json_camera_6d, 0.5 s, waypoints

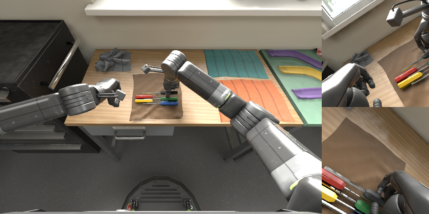R 32 -56 691, -1 79 61, 3 -61 79, 4, tips 18 34 106, 18 63 107, 6 45 63, -10 43 56, -22 41 51. L -170 -38 585, 14 40 90, 0 91 -41, 12, tips 17 -28 107, 17 -66 108, 7 -43 74, -10 -40 66, -21 -39 59. Base. Head 0 52. Camera 1337, 0 -56 -83
{"right": {"position": [0.032, -0.056, 0.691], "rotation": [-1.000, -0.021, 0.017, 0.027, -0.613, 0.789], "gripper": 0.004, "thumb": [0.018, 0.034, 0.106], "index": [0.018, 0.063, 0.107], "middle": [0.006, 0.045, 0.063], "ring": [-0.010, 0.043, 0.056], "little": [-0.022, 0.041, 0.051]}, "left": {"position": [-0.170, -0.038, 0.585], "rotation": [0.990, -0.060, -0.131, 0.002, 0.914, -0.405], "gripper": 0.012, "thumb": [0.017, -0.028, 0.107], "index": [0.017, -0.066, 0.108], "middle": [0.007, -0.043, 0.074], "ring": [-0.010, -0.040, 0.066], "little": [-0.021, -0.039, 0.059]}, "base": [0.000, 0.000, 0.000], "head": [0.000, 0.907]}

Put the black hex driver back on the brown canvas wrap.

{"right": {"position": [0.032, -0.051, 0.698], "rotation": [-1.000, -0.021, 0.016, 0.025, -0.614, 0.789], "gripper": 0.000, "thumb": [0.018, 0.040, 0.103], "index": [0.019, 0.057, 0.105], "middle": [0.006, 0.045, 0.063], "ring": [-0.010, 0.042, 0.056], "little": [-0.021, 0.041, 0.052]}, "left": {"position": [-0.171, -0.038, 0.585], "rotation": [0.990, -0.060, -0.129, 0.002, 0.913, -0.408], "gripper": 0.012, "thumb": [0.018, -0.028, 0.107], "index": [0.018, -0.066, 0.108], "middle": [0.007, -0.043, 0.074], "ring": [-0.010, -0.040, 0.066], "little": [-0.021, -0.038, 0.058]}, "base": [0.001, 0.000, 0.000], "head": [-0.002, 0.906]}
